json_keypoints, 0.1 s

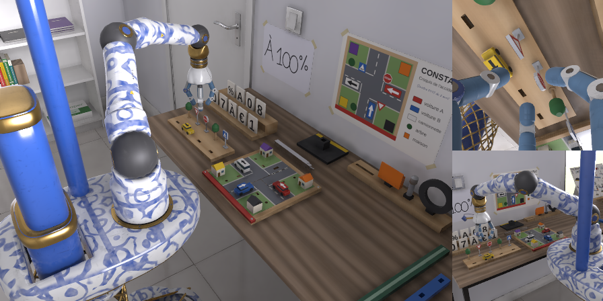R 448 376 122, 0 0 -100, 52 -85 0, 42, tips 0 -29 146, 25 15 147, -25 14 147. Base. Camera -178 -778 827, 44 69 -57, 84 -54 0
{"arm": {"points": [447.9, 376.7, 241.5, 431.7, 402.7, 121.4, 464.0, 349.7, 121.6], "thumb": [0.0, -29.2, 146.3], "index": [25.2, 14.6, 146.6], "middle": [-25.2, 14.0, 146.5]}, "base": [0.0, 0.0, 0.000]}

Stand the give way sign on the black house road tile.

{"arm": {"points": [446.3, 406.8, 235.8, 430.1, 433.8, 115.9, 462.8, 380.7, 115.7], "thumb": [0.0, -29.2, 146.5], "index": [25.3, 14.5, 146.1], "middle": [-25.9, 14.3, 146.7]}, "base": [0.0, 0.1, 0.000]}
